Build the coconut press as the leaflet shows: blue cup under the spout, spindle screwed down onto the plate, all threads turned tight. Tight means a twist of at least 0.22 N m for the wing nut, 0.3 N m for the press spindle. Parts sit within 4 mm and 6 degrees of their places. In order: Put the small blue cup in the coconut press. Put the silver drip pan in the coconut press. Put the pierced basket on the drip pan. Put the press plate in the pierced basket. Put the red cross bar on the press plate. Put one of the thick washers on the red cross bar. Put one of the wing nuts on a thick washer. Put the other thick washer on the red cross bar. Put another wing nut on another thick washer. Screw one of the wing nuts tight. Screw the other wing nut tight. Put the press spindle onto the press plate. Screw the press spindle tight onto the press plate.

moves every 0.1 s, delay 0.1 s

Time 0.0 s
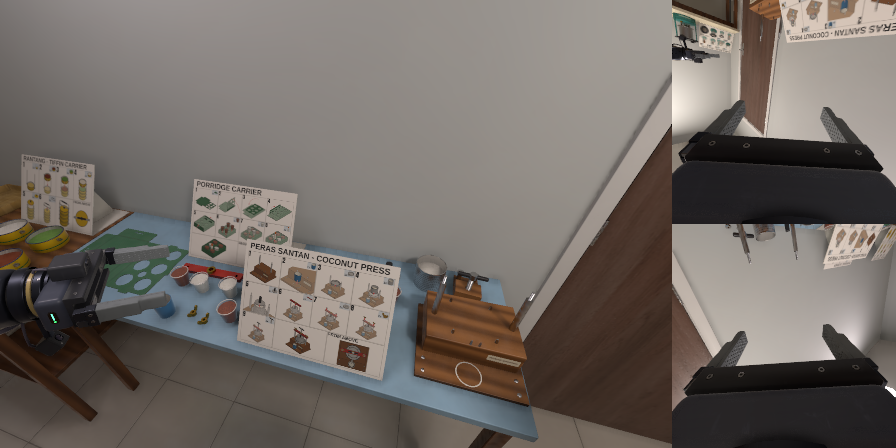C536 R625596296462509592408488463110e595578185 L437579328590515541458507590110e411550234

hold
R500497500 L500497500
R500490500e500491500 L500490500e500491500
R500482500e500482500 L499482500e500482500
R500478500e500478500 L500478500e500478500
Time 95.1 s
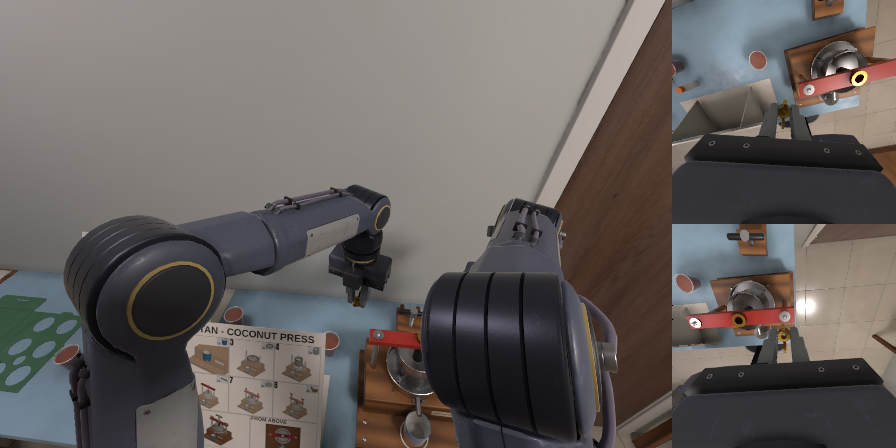C536 R575623339500600500600500490017e530545277 L513622348500600500590500457017e463543290

R501519497500501500500 L521521491500501500500
R500523496 L525525489
R500520496 L522522490
R499513497500500499500 L515515493
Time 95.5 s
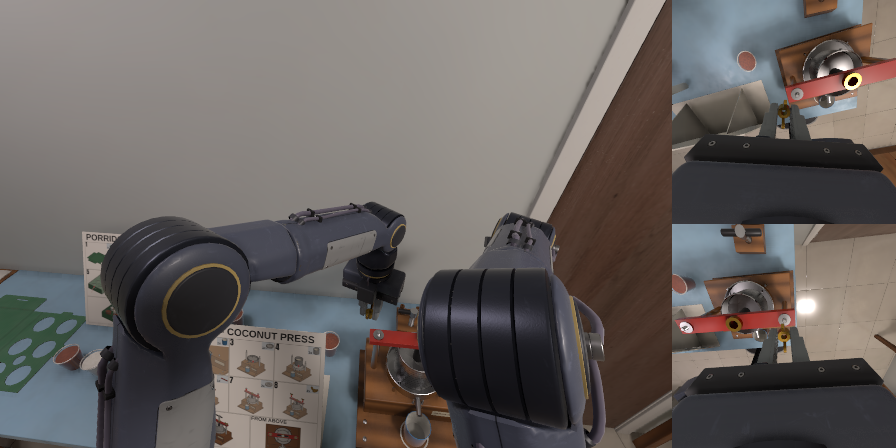C536 R575631338500600500599500489017e530546279 L521631345500600500590500456017e469545292

R499505498 L507506496
R499501499
L500499499
hold
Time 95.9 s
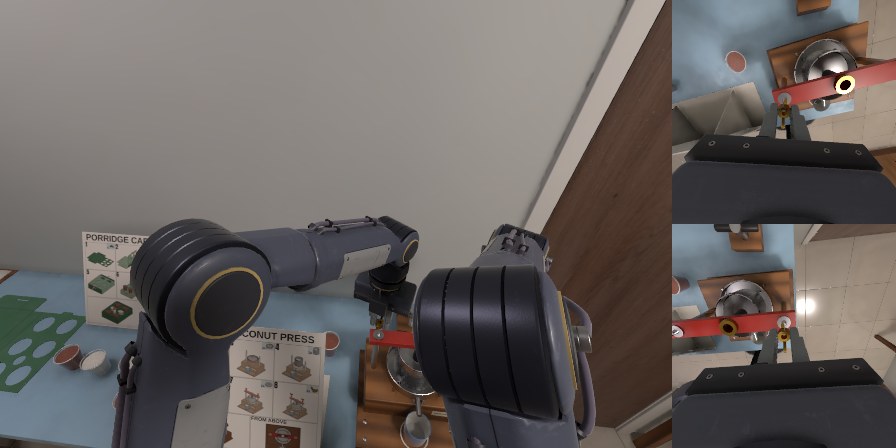C536 R575635338500600500599500489017e529547281 L525635343500600500590500456017e472547293

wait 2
R499504499500500501500 L499504499501501500500
R499510500e500504507 L499509500
R500513500e499504508 L500512500
R500512499501500500500e499504507 L499512499
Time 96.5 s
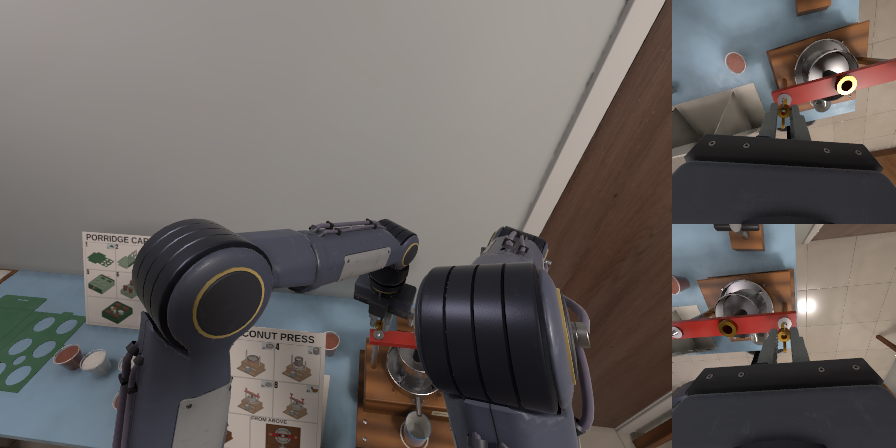C536 R575637338499600500599501490017e530547282 L525637343500600501589500455017e473547294

R500510499 L499511498500500499500
R500509499500501500500 L499510499500501499500
R499506499500507500500 L500505500500507500500
R499502499500515500500 L500501499500515500500
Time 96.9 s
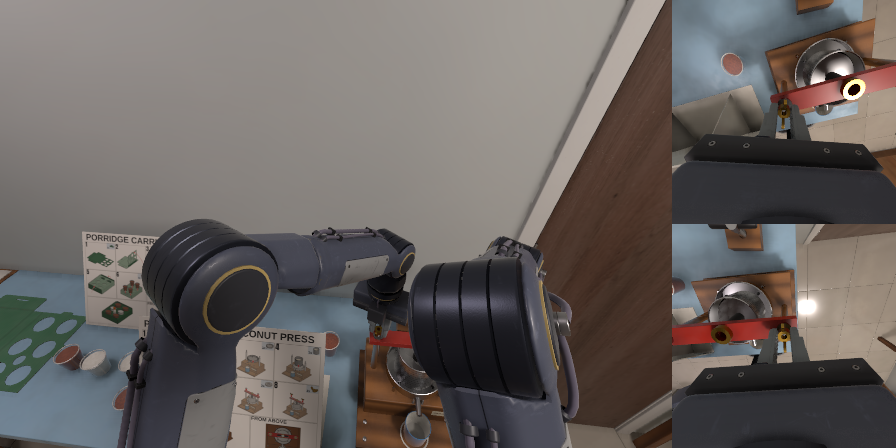C536 R575642338499600501599501489017e529549284 L525642343501600500589500455017e474548295

R499499499500526500500 L499499499500526500500
R499499499500536500500e483513510 L499499499500536500500
R499500499500543500500 L499499499500543500500
R499500499500548500500 L499499499500547500500
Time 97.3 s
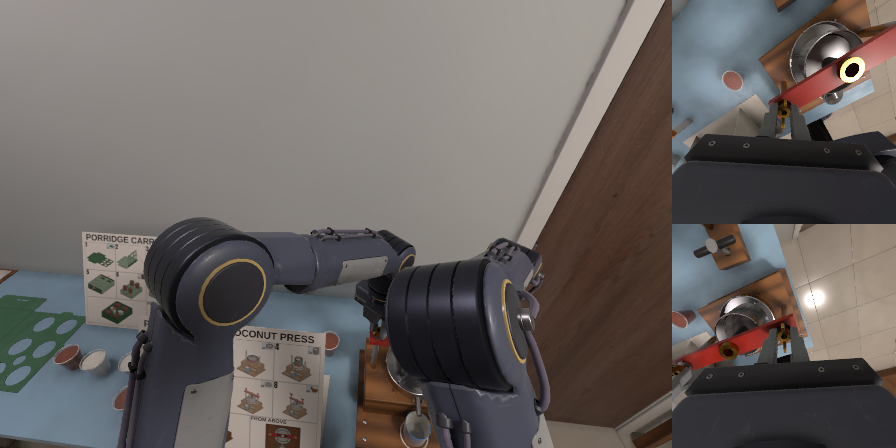C536 R575643338499600500592501461017e524552287 L525643343501600500572500431017e471549298

R499500499500548500500e480520513 L499499499500547500500
R499500499500543500500 L499499499501543500500
R499499499500535500500 L499499499500536500500
R499499499500526500500 L499499499500526500500
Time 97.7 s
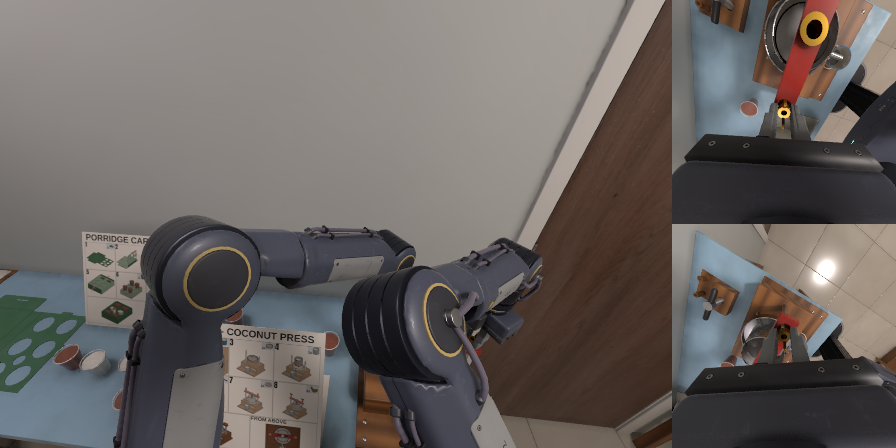C536 R575643338500600501540501408017e516559291 L525643343501600500506500400017e467550302

R499499499500513500500 L499499500500513500500
hold
R499499499500501500500
hold
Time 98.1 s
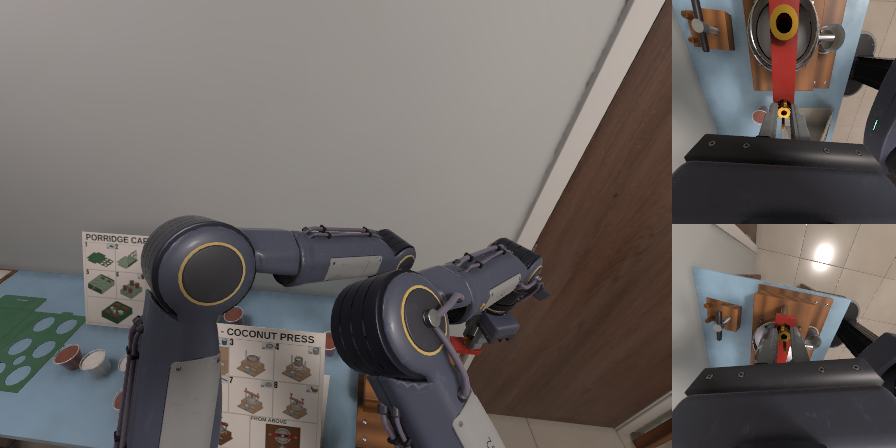C536 R575643338500600501517501401017e514562293 L525643343500600499481499402017e466551303

L499499500501500500500
hold
hold
R499499499500500500536 L499499500500499500536
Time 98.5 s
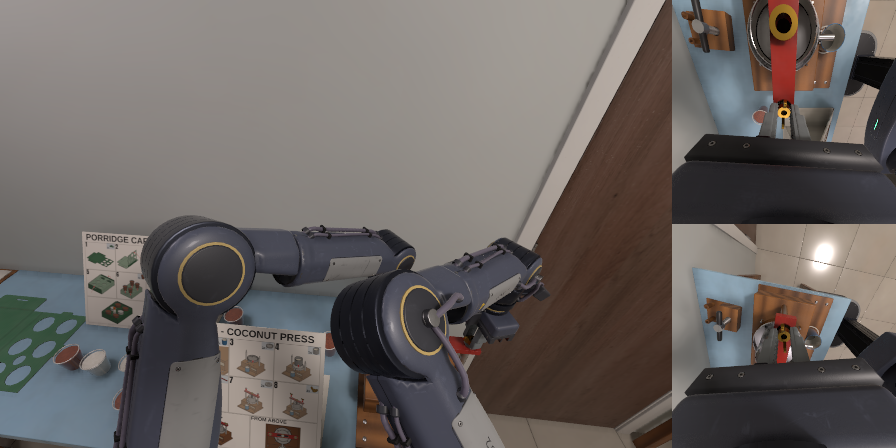C536 R575643338500600501516501401017e514562293 L525643343500600499480500402017e466551303

hold
hold
hold
L499499499
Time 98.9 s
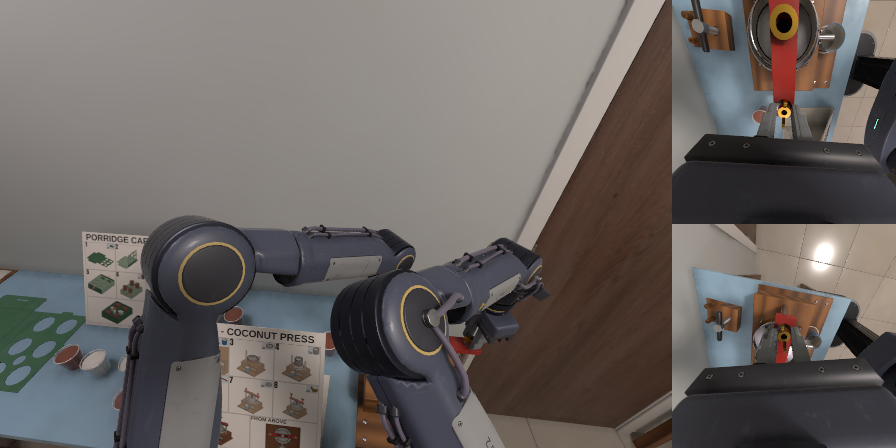C536 R575643338500600501516501401027e514562293 L525643343500600499481499402028e466551303

hold
R500500499
hold
R501499498 L499499500
R503493494e500499500 L498494505
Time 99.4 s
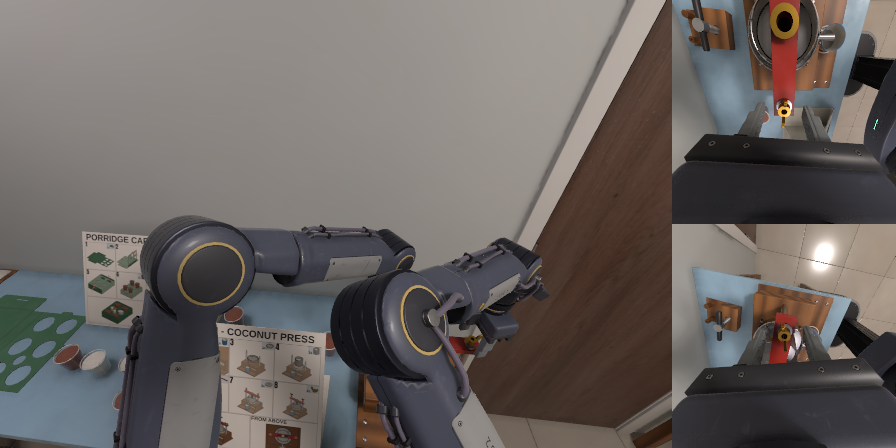C536 R575643338500600501516501401053e514562293 L525643343500600499481500402053e466551303

R506489489e501497497 L497490510501500500500
R508492487 L496492513
R510497487 L494497514
R514499489499499500500 L490499514500499500500
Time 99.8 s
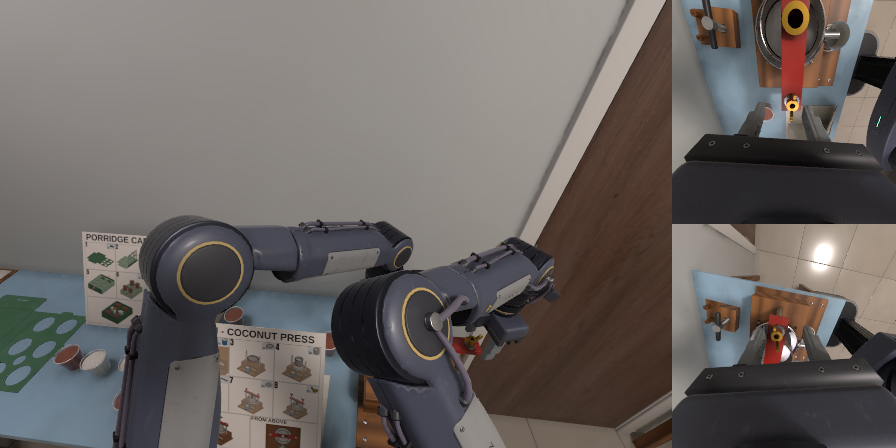C536 R577640335500600501516501401053e515560292 L524640347500600500481500402053e465552304

R517499491499497500500 L487500513500497500500
R510499489500496500500 L494499512500496500500
R499500485500495500500 L504499511501495501500
R492500484500495500500 L512499509501495500500
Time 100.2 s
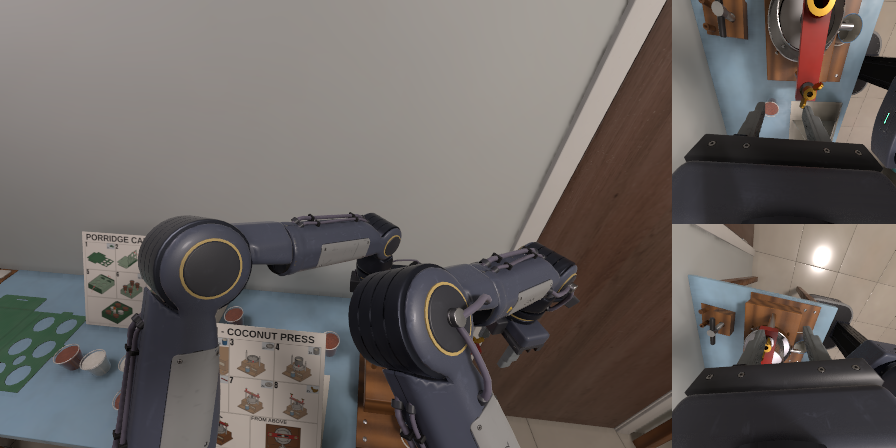C536 R583640331500600500519500402054e519558291 L520640353500600500484500401054e464553306

R488500486500495500500 L515500507501495500500
R485500494500495500500 L515500499500494500500
R483499502499494500500e489504495 L515500490500494500500
R480499507499494500500e488505497 L516500485501495499500
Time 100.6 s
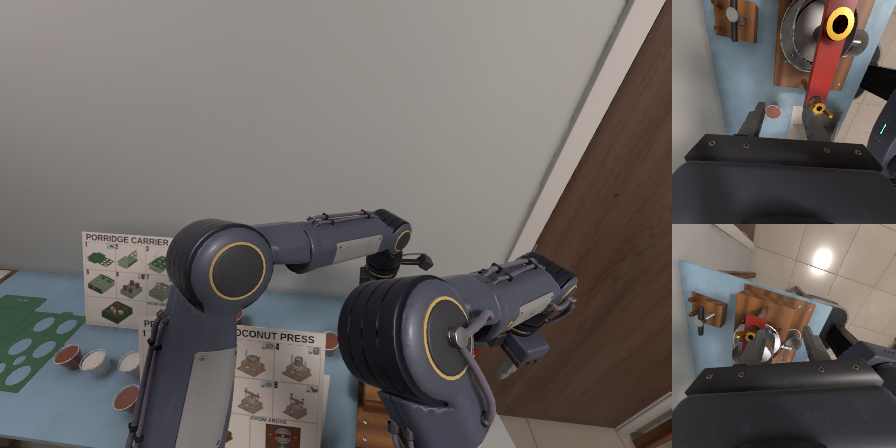C536 R579640326500600501526501403053e516556286 L525640356499600500491500400053e470556308

R479499509500494500500e490504497 L515500482500495499500
R490500512500494500500 L504499482500494500500
R500500516501494501500 L493499483500494500500
R509500516501495501500 L485499487500494500500
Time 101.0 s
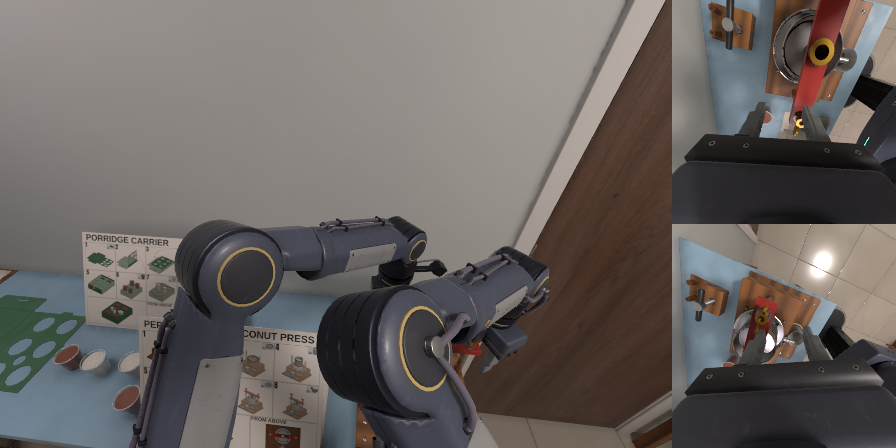C536 R572640329500600500534500406053e512558285 L531640351500600500499500400053e472554305

R513499513501495500500 L482500491499495500500
R519499506500494500500 L480500499499495500500
R523499499500495500500 L477500507500495500500
R523500494501495499500e515497507 L479500511500495500500
